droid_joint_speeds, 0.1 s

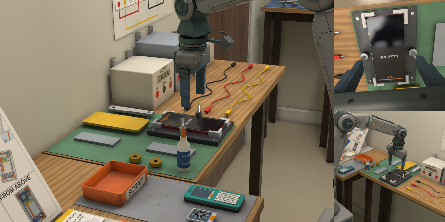R joints 7 13 -9 97 2 70 -24, 511 -114 98, 0 0 -100, -14 99 0, 88. Torso joints 315. Base. Camera -80 926 539, 50 -78 -37, -85 -53 -2

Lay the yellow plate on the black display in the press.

[-0.14, 0.58, 0.10, -0.65, 0.05, 0.07, 0.24, 0.20, 0.001, 0.000, 0.000, 0.00]
